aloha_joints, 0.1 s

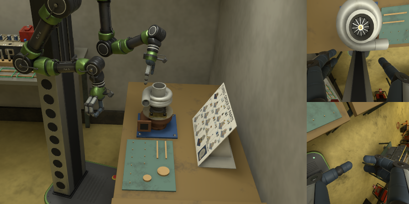R joints -2 -41 142 0 -93 99, 225 -304 267, 3 -63 -78, -17 -77 62, 23, tips 0 -20 130, 12 20 131, -12 19 131. L joints -12 -5 126 42 -108 128, 374 83 312, -11 0 -99, 9 -100 -1, 100, tips 0 59 145, 12 -59 146, -12 -57 147. Torso joints 830. Base. Camera 813 -1506 1184, -21 82 -53, 96 27 4
[-0.209, -0.082, 2.203, 0.731, -1.889, 2.232, 0.79, 0.000, 0.059, 0.145, 0.012, -0.059, 0.146, -0.012, -0.057, 0.147, -0.033, -0.716, 2.478, 0.006, -1.629, 1.721, 0.18, 0.000, -0.020, 0.130, 0.012, 0.020, 0.131, -0.012, 0.019, 0.131, 0.830, 0.000, 0.000, 0.000]

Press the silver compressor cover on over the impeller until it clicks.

[-0.257, -0.246, 2.355, 0.716, -1.856, 2.260, 0.79, 0.000, 0.059, 0.146, 0.012, -0.058, 0.146, -0.012, -0.058, 0.146, -0.033, -0.716, 2.477, 0.006, -1.628, 1.721, 0.18, 0.000, -0.021, 0.129, 0.012, 0.020, 0.131, -0.012, 0.019, 0.130, 0.830, 0.000, 0.000, 0.000]
